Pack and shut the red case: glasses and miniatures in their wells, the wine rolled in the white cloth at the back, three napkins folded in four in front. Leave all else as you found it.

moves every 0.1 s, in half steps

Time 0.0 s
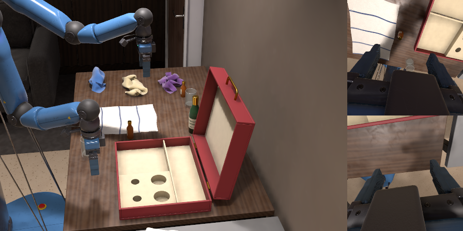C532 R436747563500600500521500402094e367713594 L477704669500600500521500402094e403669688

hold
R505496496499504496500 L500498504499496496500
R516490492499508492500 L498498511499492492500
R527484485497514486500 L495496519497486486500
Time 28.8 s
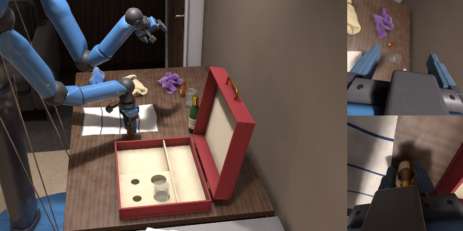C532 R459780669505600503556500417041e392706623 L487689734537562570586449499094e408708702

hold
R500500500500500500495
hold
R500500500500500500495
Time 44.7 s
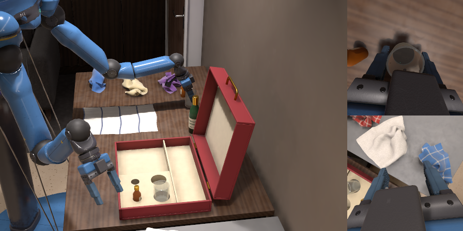C532 R459735508543581460432500427070e389740573 L532778744536593509522500403061e433728721

L497476497
L490454491
L473444474500502500500
R497498499 L457442456500506500500
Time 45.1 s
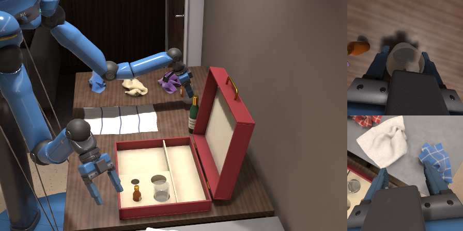C532 R459735508543581460432500427070e389740573 L528769740536593508521500402061e431730720

L450446444500508500500
L449456434500510500500
L453470424500514500500
R500500500 L459480415499518503500
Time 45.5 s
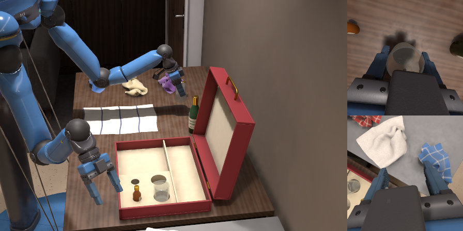C532 R458735508543581460432500427070e389740573 L517761725537593505512500401061e423736714

L465490411499520503500
L469494405500520500500
L471496402500520500500
L469496405500520500500
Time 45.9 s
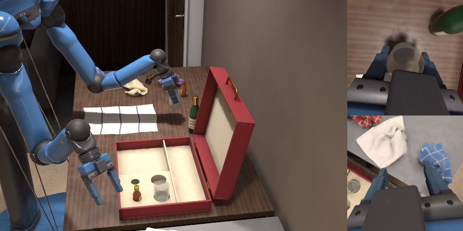C532 R459735508543581460432500427070e389740573 L510759705537593500497501400061e417739707

L472496406498520501500
L474498405498520501500
L476498404500520500500
L478498404500520500500
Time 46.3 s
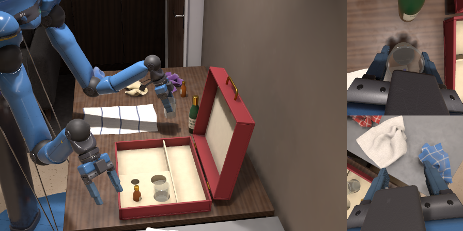C532 R459735508543581460432500427070e389740573 L505759683537593494482501402061e413741701

L479498403500522500500
L479498403498522501500
L479498403498522501500
L482500404500522500500
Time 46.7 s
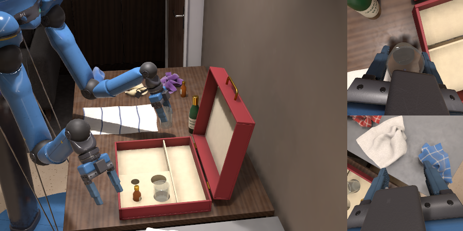C532 R459735508543581460432500427070e389740573 L500759662535593488466500406061e413740694

L484500403500520500500
L488498402498518501500
L494496402497518499500
L497498403499518498500
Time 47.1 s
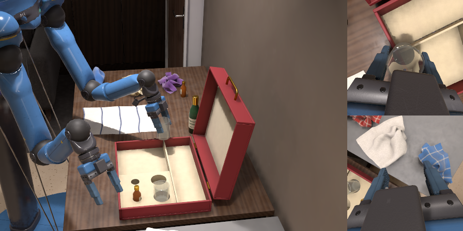C532 R459735508543581460432500427070e389740573 L498759640533593483453500412061e415738686

L497498403500518500500
L498496402500516500500
L498496402500516500500
L497498403498516501500
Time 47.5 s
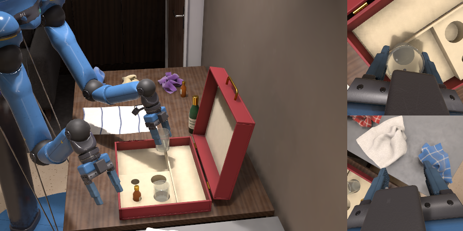C532 R459735508543581460432500427070e389740573 L498759618530593479442500418061e419732676

L497498403497516499500
L495500403499516498500
L493500404500516500500
L491502405500514500500
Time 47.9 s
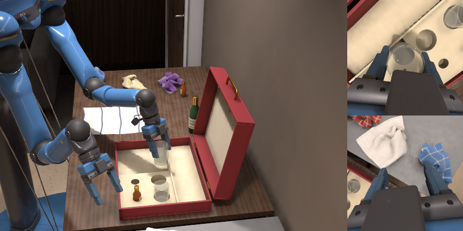C532 R459735508543581460432500427070e389740573 L497760597527593476433500426061e422724665

L491508409498512501500
L492516419497512499500
L495522448499508498500
L496526478
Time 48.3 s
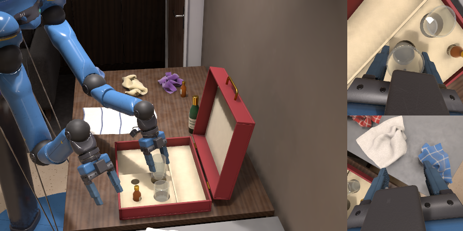C532 R459736508543581460432500427070e389740573 L495765582526593474428501431061e425715655

L500516496
hold
L501498502
hold
hold
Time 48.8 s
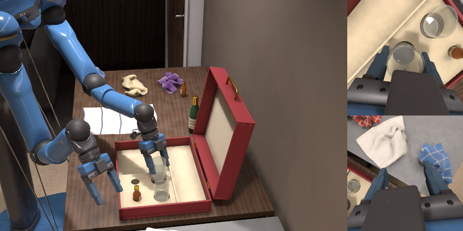C532 R459735508543581460432500427070e389740573 L495766581526593474428500430061e425714655

hold
L497500499
L497502497
L497504499
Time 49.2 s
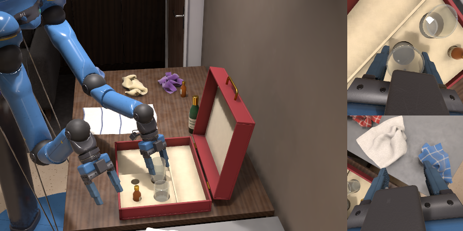C532 R459735508543581460432500427070e389740573 L495767581526593474428500430061e425714655

L498506501
L500508500
L500508500
L500506500
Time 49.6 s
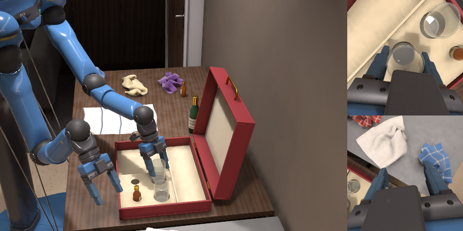C532 R459735508543581460432500427070e389740573 L495769581526593474428500430061e425714655

L498508501
hold
hold
hold
L500504500
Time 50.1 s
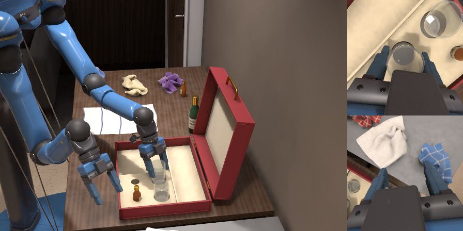C532 R459735508543581460432500427070e389740573 L495770581526593474428500430061e424714655

L500510500
L500512500
L499512503
L498510501
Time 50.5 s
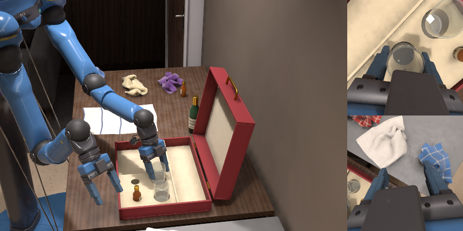C532 R459735508543581460432500427070e389740573 L495773581526593474428500430061e425714655

L500512500
L500512500
L498510501
L498506501
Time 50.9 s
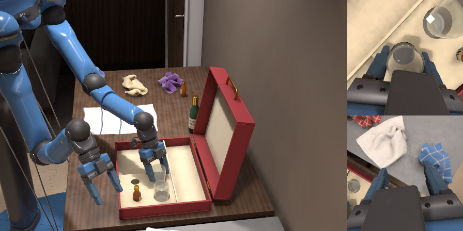C532 R459735508543581460432500427070e389740573 L495775581526593474428500430061e425714654

hold
hold
hold
L500498500500500500515
hold
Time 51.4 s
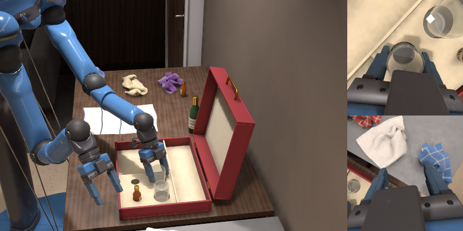C532 R459735508543581460432500427070e389740573 L495776581526593474428500430061e425714654

hold
hold
hold
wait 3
L496478506
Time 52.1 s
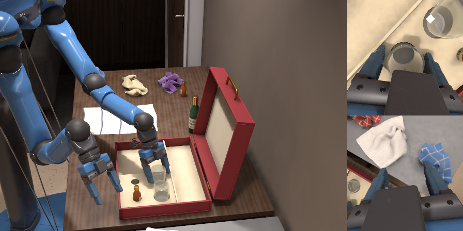C532 R459735508543581460432500427070e389740573 L495775581526593474428500430076e425714654

L490454513
L486436525
L486430536
L493444554500494500500
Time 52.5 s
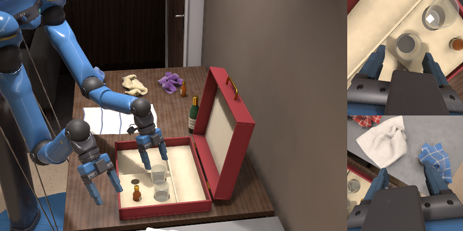C532 R458735508543581460432500427070e389740573 L492761587527593473428500430076e422720659

L500466573500488500497
L507486590501484502500
L512494598501482502500
L513498600500484500500
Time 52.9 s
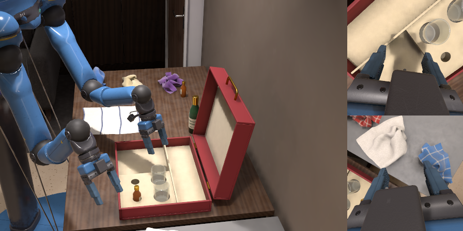C532 R459735508543581460432500427070e389740573 L494758607529593476437500422073e419728669

L514500602500484500500
L514500602500482500500
L513498600503482501500
L513498600503484501497
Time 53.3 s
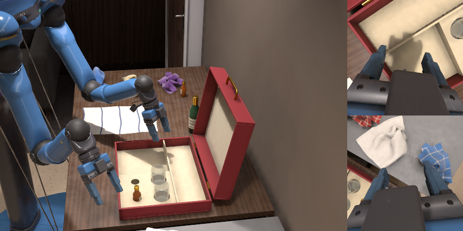C532 R458735508543581460432500427070e389740573 L497758629532593481448500415073e416735679

L513500600500484500500
L513500600500482500500
L515498599500482500495
L518498600503482501500
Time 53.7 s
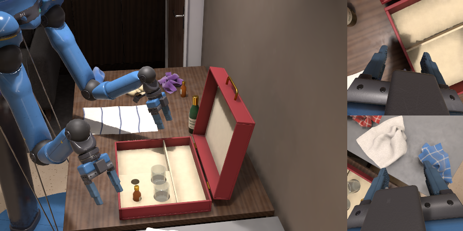C532 R458735508543581460432500427070e389740573 L500758651534593484459500409068e414739689

L519500600503480501500
L521500599501478502500
L521500599501478502495
L519500600501478502500
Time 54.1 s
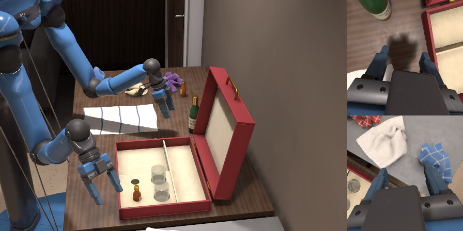C532 R458735508543581460432500427070e389740573 L504758671535593490473500404063e415740696

L519500598501478502500
L519500600503478501500
L519500600503478501497
L519500598501478504500
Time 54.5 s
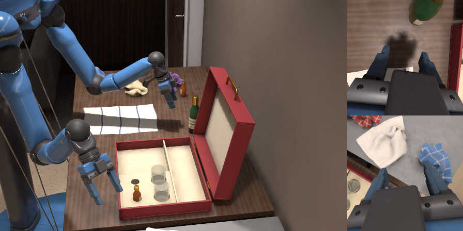C532 R458735508543581460432500427070e389740573 L509758696534594497491500400060e417739703

L517502599501478504500
L515502599501480504500
L513504600500482504497
L511504601500480504500
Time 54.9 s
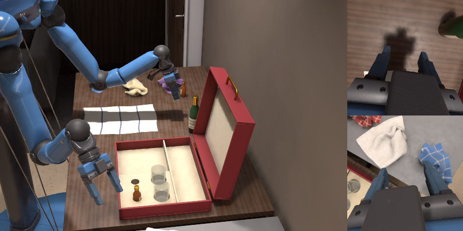C532 R458735508543581460432500427070e389740573 L512759718531595501506500400057e421737710

L511504601500480504500
L512504598500482504500
L512504598501482504497
L510504599501480504500
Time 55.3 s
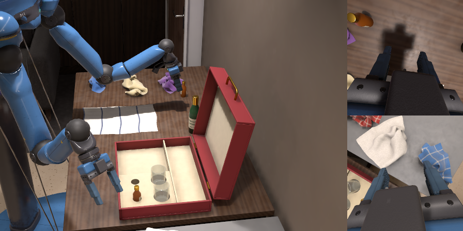C532 R458735508543581460432500427070e389740573 L515760740527596506521500402054e426733718

L510504599500480504500
L513504600500480504500
L512504596501482502500
L507502574501486502500
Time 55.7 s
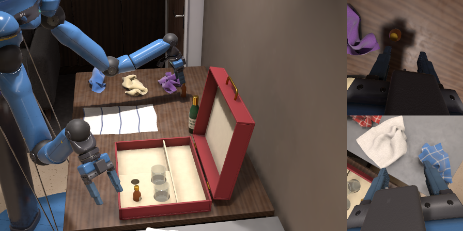C532 R459735508543581460432500427070e389740573 L517761761523597508534500406054e431727728

L505502552501490502497
L503500525501494502497
L500498506500498500497
L500498500500500500497
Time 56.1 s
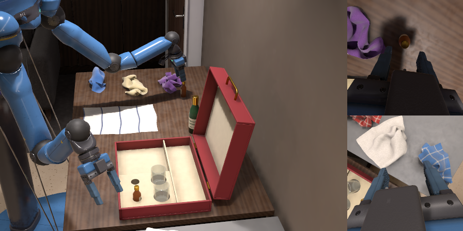C532 R458735508543581460432500427070e389740573 L518761766522597509538500407051e433724731

hold
hold
hold
hold
L503512501
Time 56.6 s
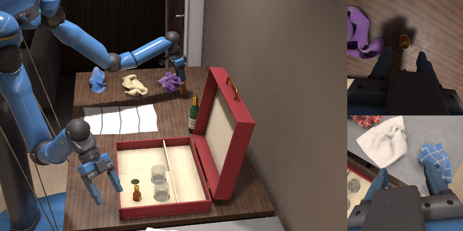C532 R458735508543581460432500427070e389740573 L518762766522597509537500407051e433724731

L508528503
L511540506
L514548508502500499496
L514552508
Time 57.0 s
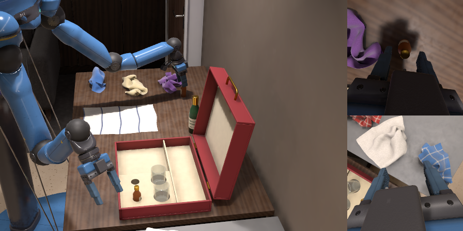C532 R458735508543581460432500427070e389740573 L520770767522597510537501407051e434724731

L513552506499500498495
L508540505
L506526504
L503514501
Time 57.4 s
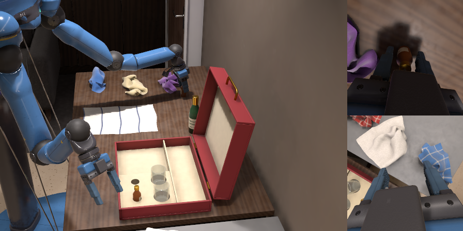C532 R459735508543581460432500427070e389740573 L522779768522597509537500407046e435722732

hold
hold
hold
L500498500500500500495
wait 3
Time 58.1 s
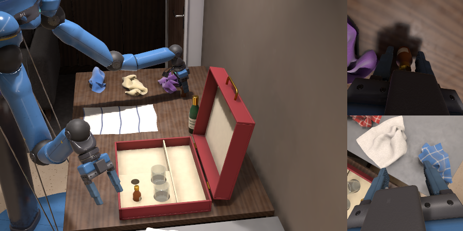C532 R458735508543581460432500427070e389740573 L522780768522597509537500407046e435722732

hold
L500500500500500500495
hold
L500500500500500500495
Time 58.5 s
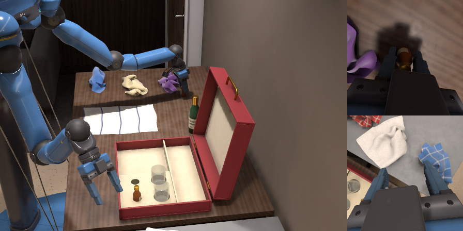C532 R458735508543581460432500427070e389740573 L522780768522597509537500407036e435722732

hold
L498498501500500500495
hold
hold
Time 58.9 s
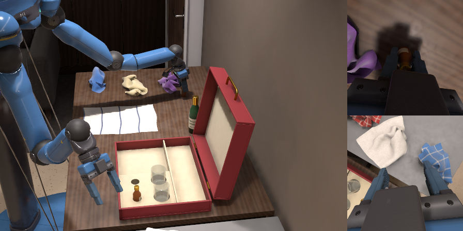C532 R459735508543581460432500427070e389740573 L522780768522597509537500407029e435722732

hold
L500498500500500500495
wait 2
L497480497
L494458490
L485450467500504500500
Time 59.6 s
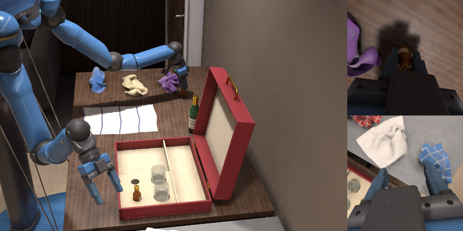C532 R459735508543581460432500427070e389740573 L522775767523597509537500407029e435723731

L476450445502508499500
L474456428501510497500
L475464420499512498500
L477476412500516500500
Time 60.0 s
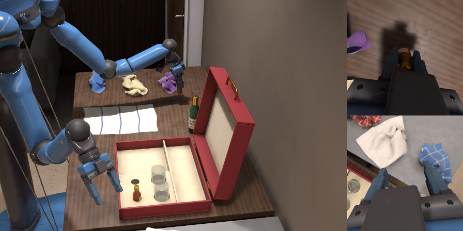C532 R458735508543581460432500427070e389740573 L516765750525596508529500404029e429730724

L482484408500518500500
L487490406499518498500
L489494406499520498500
L488496404499520498500
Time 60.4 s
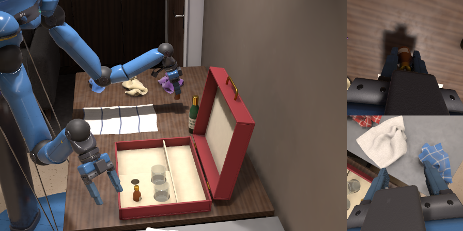C532 R459735508543581460432500427070e389740573 L513763730527596504515500401029e424735716

L488496404499520496500
L488496404500520496500
L489494406501518497500
L487494406499518498500
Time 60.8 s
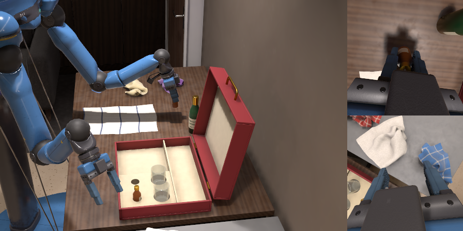C532 R458735508543581460432500427070e389740573 L511762711530595501502501400029e420738708

L487496406499520498500
L485496405499520498500
L483496406500520500500
L481496407498520501500
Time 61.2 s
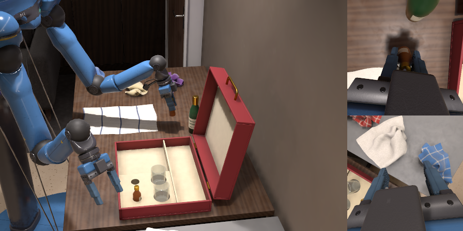C532 R459735508543581460432500427070e389740573 L508762690530595497487501401029e417739701

L479496407498520501500
L479498407500522500500
L479498407500522500500
L481496407498520501500
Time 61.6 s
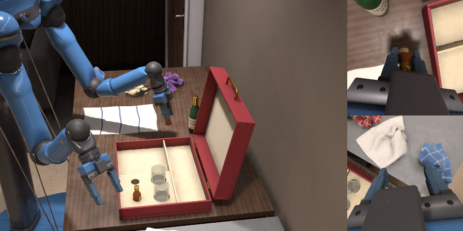C532 R459735508543581460432500427070e389740573 L502761667529595491470501405029e416739695

L478496405498520501500
L476496406500520500500
L475498409500520500500
L472498410500520500500
